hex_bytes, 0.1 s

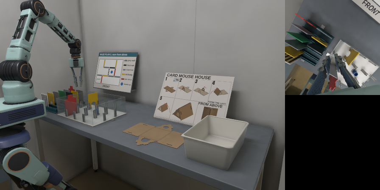R -467 244 1441, 1 100 0, 98 -1 20, 19. Base. Camera 427, -1 23 97, 100 2 0

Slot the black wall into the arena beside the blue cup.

83D7A37FF80C80471FDCB800800800
